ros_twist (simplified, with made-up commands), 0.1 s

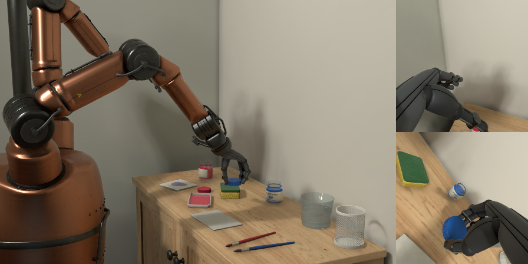R 591 71 110, 1 1 -100, 91 42 1, 39, tips 13 13 105, 18 66 105, 3 64 106, -10 58 102. L 386 409 366, 74 -22 -63, -43 -88 -20, 81, tips 13 8 104, 18 -87 105, 3 -88 105, -11 -88 102. Camera 352 -1654 618, 7 98 -20, 100 -7 0

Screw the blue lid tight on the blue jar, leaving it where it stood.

right_twist: {linear: {x: -0.045, y: -0.039, z: 0.210}, angular: {x: 0.00, y: -0.02, z: 0.40}}
right_gripper: {position: 0.025}
right_thumb: {thumb_x: 0.000, thumb_y: 0.000, thumb_z: 0.000}
right_index: {index_x: 0.000, index_y: 0.000, index_z: 0.000}
right_middle: {middle_x: 0.000, middle_y: 0.000, middle_z: 0.000}
right_ring: {ring_x: 0.000, ring_y: 0.000, ring_z: 0.000}
left_twist: {linear: {x: 0.191, y: -0.063, z: -0.105}, angular: {x: -0.15, y: -0.07, z: 0.04}}
left_gripper: {position: 0.081}
left_thumb: {thumb_x: 0.000, thumb_y: 0.000, thumb_z: 0.000}
left_index: {index_x: 0.000, index_y: 0.000, index_z: 0.000}
left_middle: {middle_x: 0.000, middle_y: 0.000, middle_z: 0.000}
left_ring: {ring_x: 0.000, ring_y: 0.000, ring_z: 0.000}
